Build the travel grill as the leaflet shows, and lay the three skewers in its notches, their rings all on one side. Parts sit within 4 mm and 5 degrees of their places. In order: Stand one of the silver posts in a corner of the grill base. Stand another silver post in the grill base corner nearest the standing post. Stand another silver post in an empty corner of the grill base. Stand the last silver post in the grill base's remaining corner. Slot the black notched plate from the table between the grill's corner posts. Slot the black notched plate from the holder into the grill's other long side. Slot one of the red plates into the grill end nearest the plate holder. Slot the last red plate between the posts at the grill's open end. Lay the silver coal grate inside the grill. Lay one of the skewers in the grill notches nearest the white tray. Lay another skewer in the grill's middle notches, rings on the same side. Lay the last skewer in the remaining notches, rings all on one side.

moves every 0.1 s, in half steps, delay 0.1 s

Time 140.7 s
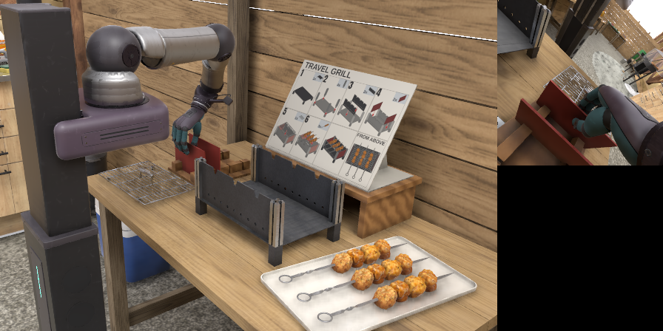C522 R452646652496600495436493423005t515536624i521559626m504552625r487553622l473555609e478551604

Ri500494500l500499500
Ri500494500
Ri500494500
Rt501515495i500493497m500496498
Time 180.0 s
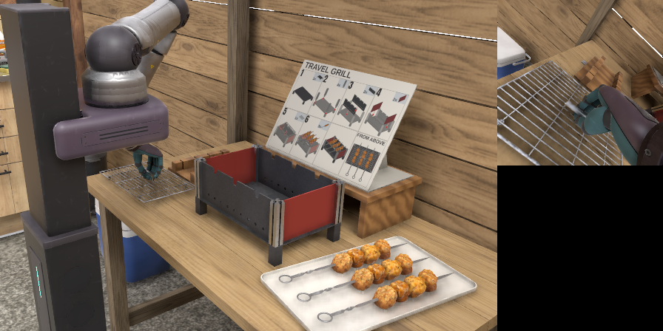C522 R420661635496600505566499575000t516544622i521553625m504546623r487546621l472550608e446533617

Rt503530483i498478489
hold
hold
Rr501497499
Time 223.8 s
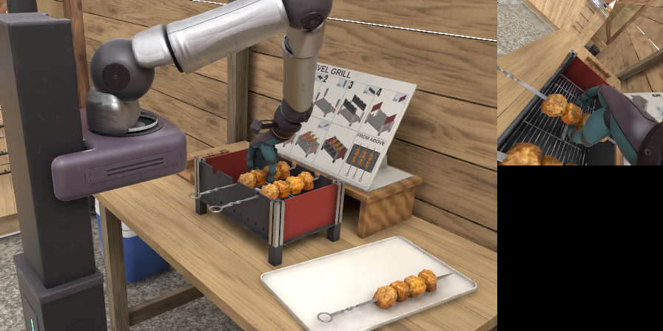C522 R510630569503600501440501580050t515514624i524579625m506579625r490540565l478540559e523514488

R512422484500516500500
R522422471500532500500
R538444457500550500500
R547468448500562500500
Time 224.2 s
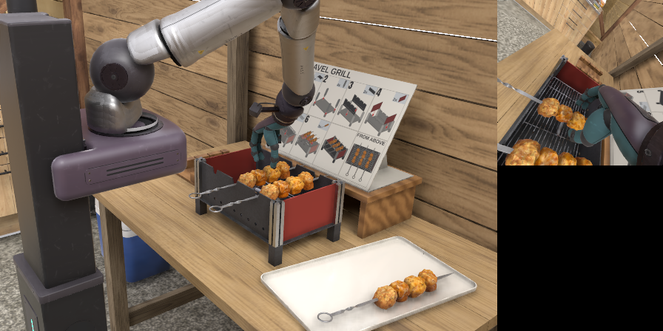C522 R513619566503600501449501586050t515514624i524579625m506579625r490540566l479539560e519506484

R554488443502568500500
R557496439502570500500
R557498437502570500500
R557498439500570500500
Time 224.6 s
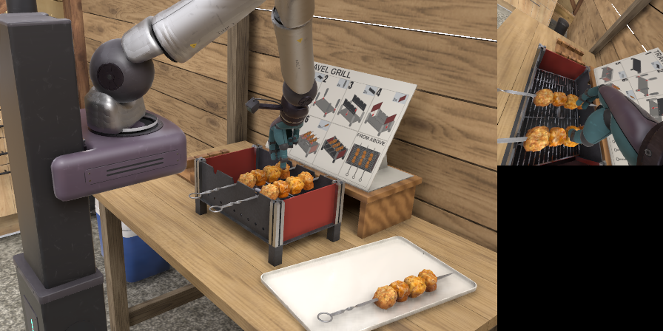C522 R523616556503600500490500600050t515514624i524579625m506579625r490540566l479539560e513498473

R556498441500570500500
R556498441500570500500
R557498439500570500500
R555498439500570500500
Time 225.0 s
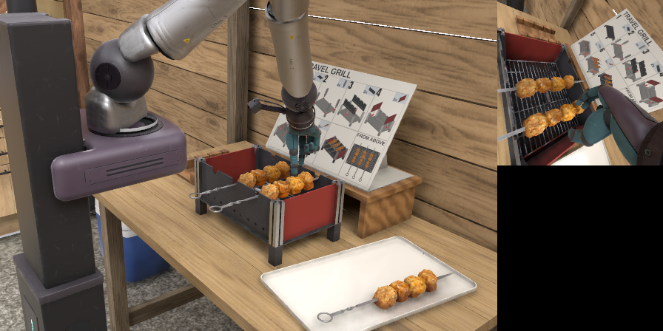C522 R531616548502600499525500597050t515514624i524579625m506579625r490540566l479539560e510495470

R555498439502570500500
R555498439502570500500
R557498439500570500500e488482511
R557500439500570500500e491482521
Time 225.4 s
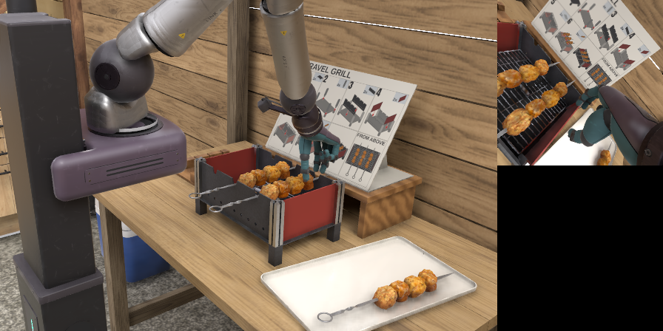C522 R541616538501600499561500579050t515514624i524579625m506579625r490540566l479539560e507492469

R556500441500570500500e492484527
R556498441500572500500e493484533
R556498441500572498500e495484540
R557496439500570498500e496486544
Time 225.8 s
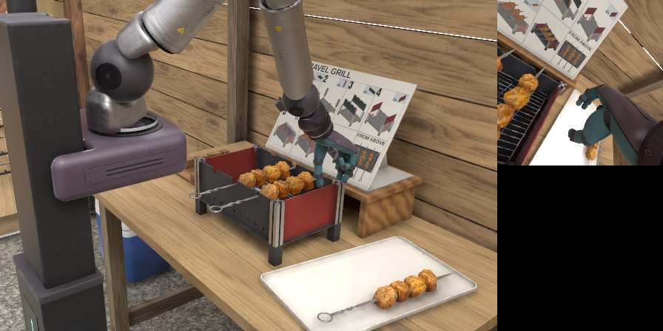C522 R550616528500600499588500548050t515514624i524579625m506579625r490540566l479539560e505489472

R555498439500570498500e498490546
R554498441500570500500e500494546
R554498441500570500500
R554498441500570500500
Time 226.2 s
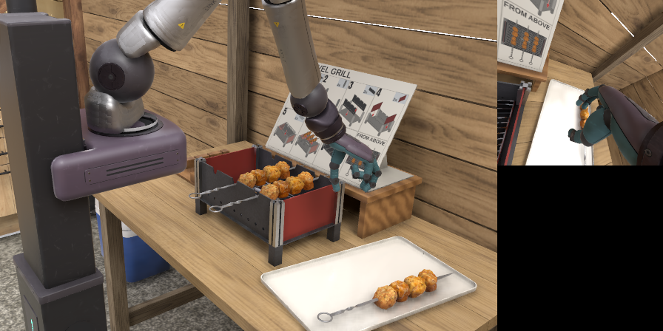C522 R561616517500600500600500505050t515514624i524579625m506579625r490540566l479539560e505487481

R554498441500570500500
R557500439500570498500
R557510439500572498500
R554524441500572500500
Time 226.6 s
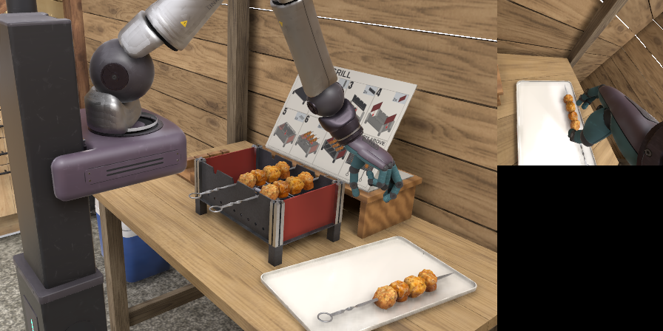C522 R571617507500600500594500465050t515514624i524579625m506579625r490540566l479539560e507489487

R554546441500570500500e552564507
R552566443500570500500
R552580443500568500500
R550586446500564500500
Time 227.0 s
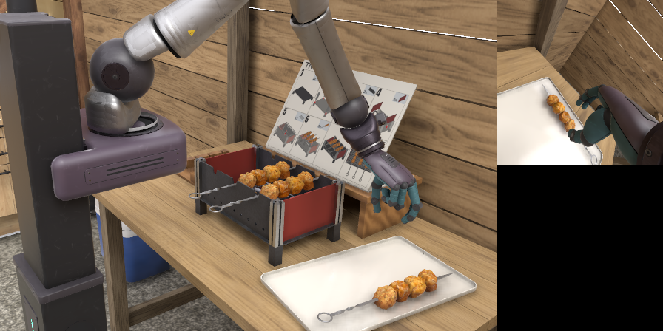C522 R579624498500600500576500435050t515514624i524579625m506579625r490540566l479539560e513497487

R543586451500556500500
R536582460500548498500
R524574471500532498500
R512566484500518498500
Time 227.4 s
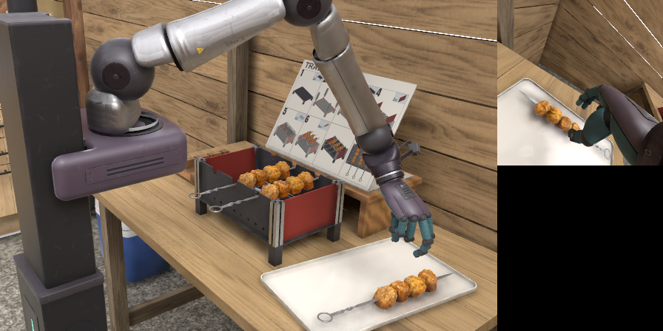C522 R587640490500600501550500413050t515514624i524579625m506579625r490540566l479539560e524517488

R503554492
R500542498
R498526500
hold
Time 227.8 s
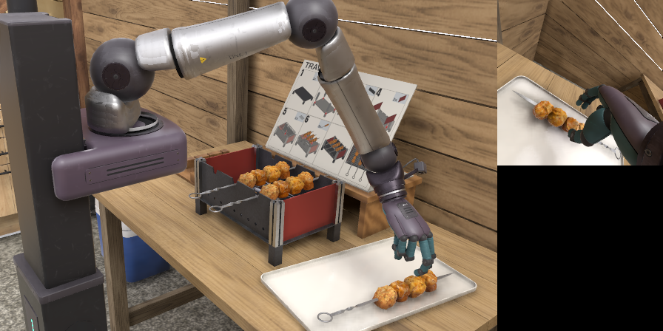C522 R588648489500600501547500412050t515514624i524579625m506579625r490540566l479539560e526524488

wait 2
R498498500
hold
R496512497498502500500
R493538493498502502500
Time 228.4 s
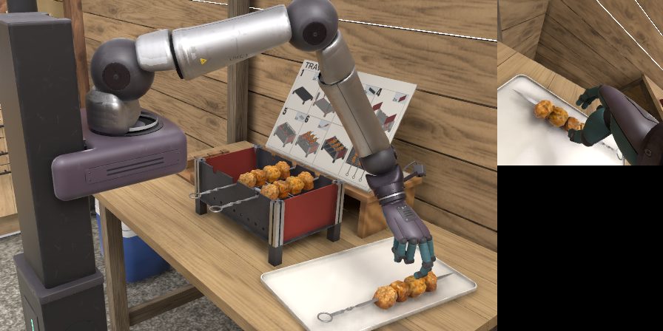C522 R588649489501600501547500412050t515514624i524579625m506579625r490540566l479539560e526524489

R491560491
R493568493
R494562497
R496550499
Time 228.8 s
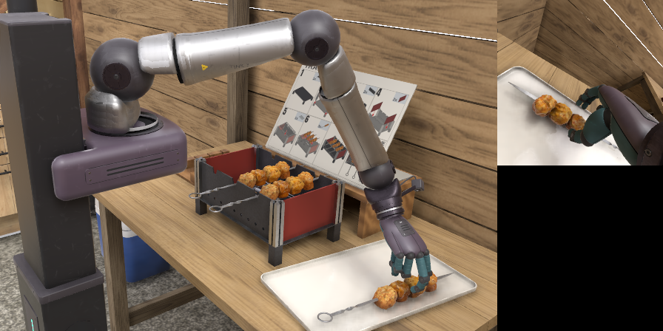C522 R587659488500600500547500411050t515514624i524579625m506579625r490540566l479539560e528533490

R496534499
hold
hold
hold
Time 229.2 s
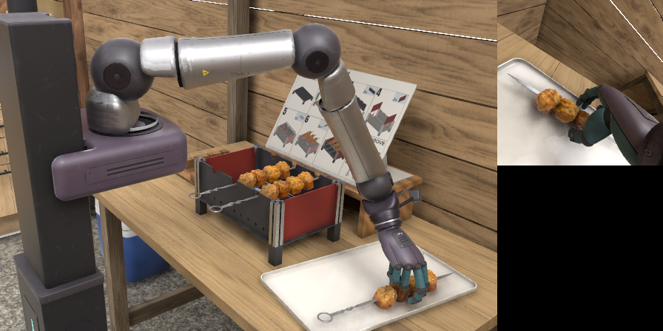C522 R586664488500600500547500412050t515514624i524579625m506579625r490540566l479539560e529537490

hold
Rt500505500i500495500m500495500
hold
Rt500505500i500495500m500495500
Rt500504500i500495500m500495500
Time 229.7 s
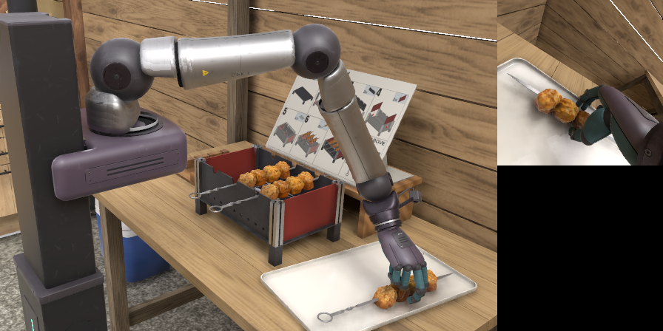C522 R586664488500600500547500412041t515518625i524574625m506575625r490540566l479539560e529537490

Rt500504500i500495500m500495500
Rt500504500i500495500m500495500
Rt500505500i500495500m500495500
Rt500502500i500495500m500495500
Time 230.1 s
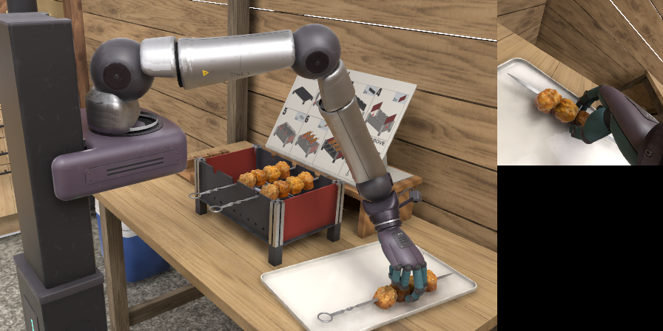C522 R586664488500600500547500412032t515522625i524569625m506570625r490540566l479539560e529537490

Rt500499500i500495500m500501500
Ri500494500m500501500
Ri500494500
Rt500501500i500494500
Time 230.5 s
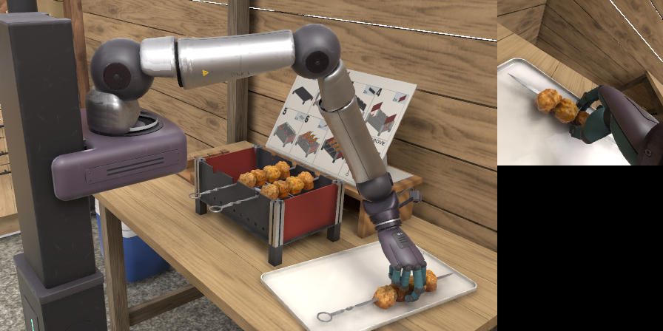C522 R586664488500600500547500412030t515521625i524562626m506570626r490540566l479539560e529537490

Rt500503500i500499500m500499500
Rt500508499i499498499m500497499r500500499l500500499
Rr500500497l500500497
Rt500508499i499496499m500496499
Rt501508499i499495499m500496499r500500497l501500497
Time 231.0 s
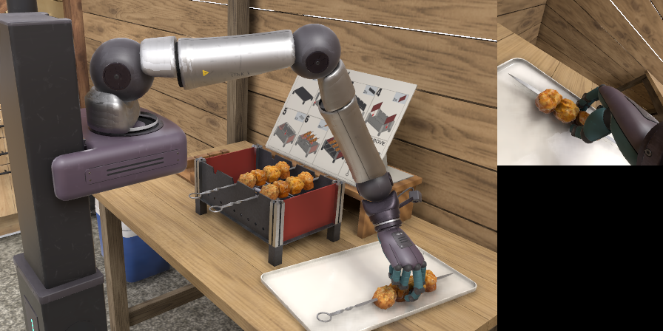C522 R586664488500600500547500412026t515523625i524560626m506568625r490540564l479539558e529537490

Rt501509498m500495499r500500497l501501498
Ri499495498l501501498
Rt501510498r500500497l500500498
Rl500500498
R498480500r500501497l500500498
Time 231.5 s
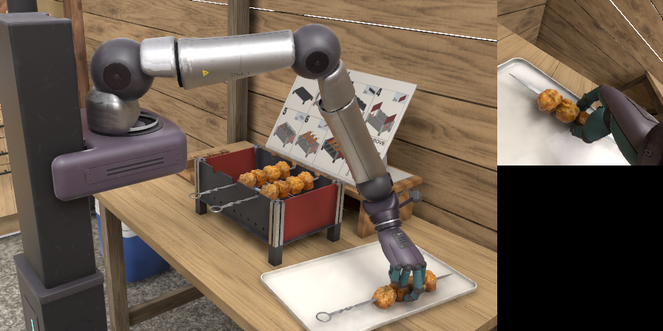C522 R586664488500600500547500412025t515524625i523559625m507567625r490540560l479540554e529537490

R498448500l500501498
R493412505500498500500t501510498m499495498r500501498
R484384514t501510498i500495499r500501498l500501499
R470382528502496500500t501512498m500494498l500501499
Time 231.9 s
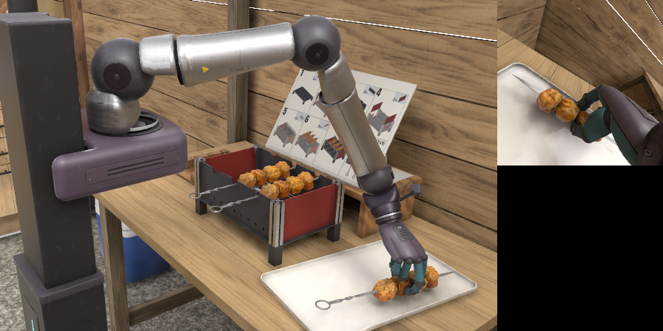C522 R586655488500600500547500412024t515524625i523559625m506568625r490541558l479541552e527527489

R460394541t501512497r499501499
R451410550500496500500t501513497i499494498m500493498r499501499l500501499
R446420555
R439424564500496500500
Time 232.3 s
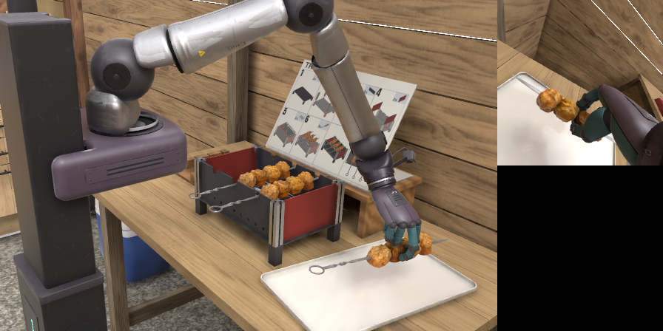C522 R581640494500600500548500413023t515525624i524559625m507568626r490542556l478542551e523515490

R430422571
R421422580500496500500
R415424587500496500500
R411432591500496500500
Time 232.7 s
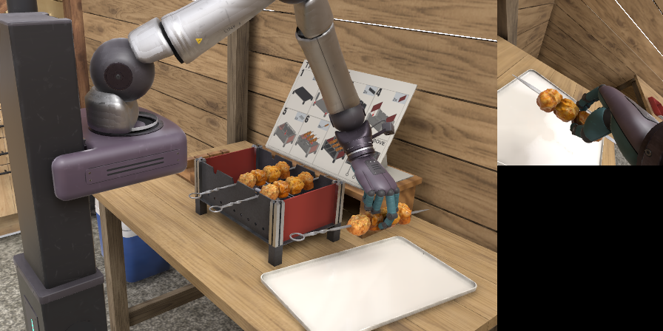C522 R569626507500600500550500414023t515525624i524558625m506567626r490542556l478542551e515500496

R408440595500496500500
R406452596500494502500
R404462600
R401472602500494500500
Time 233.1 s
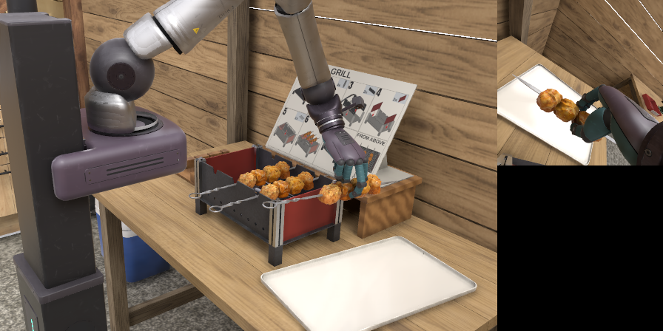C522 R556617521501600500552500415023t515525624i524558625m506567626r490542556l478542551e510494501

R401480602500494500500
R401488602500494500500
R401496602
R401502604502494500500
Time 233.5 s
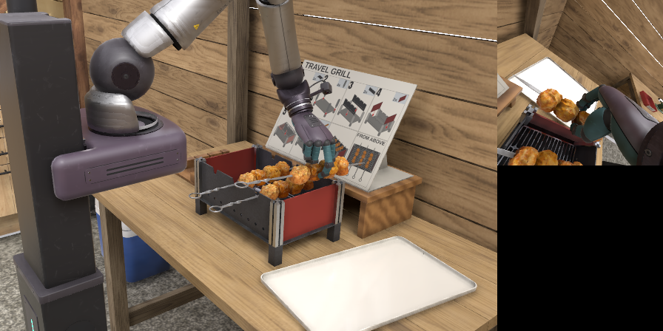C522 R538614540501600500555499417023t515525624i524558625m506567626r490542556l478542551e505492513

R399504603
R399506603500494502500
R399504601500494502500
R401502602
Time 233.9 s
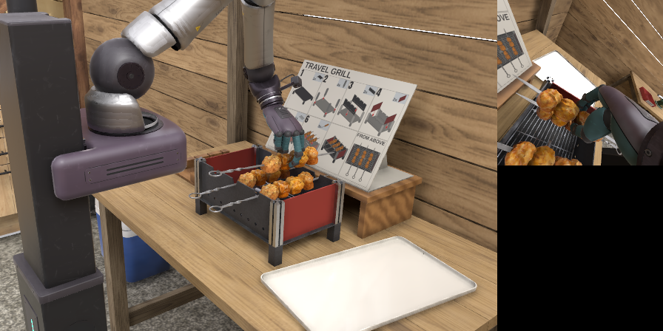C522 R522615558500600500558500418023t515525624i524558625m506567626r490542556l478542551e501495525

R404496600502494500500
R406494596
R411494589500494500500
R423500576
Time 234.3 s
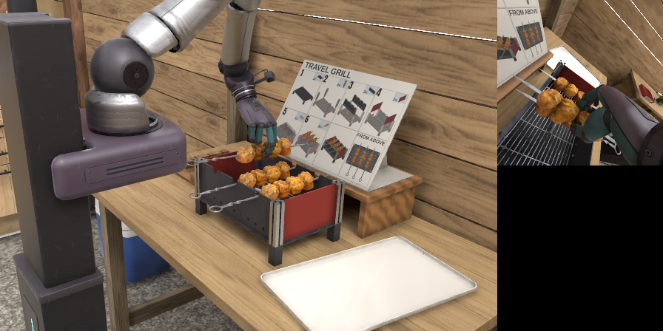C522 R506615575500600500560500420023t515525624i524558625m506567626r490542556l478542551e496500537

R439512560
R460526541502498500500
R477536521
R489538509
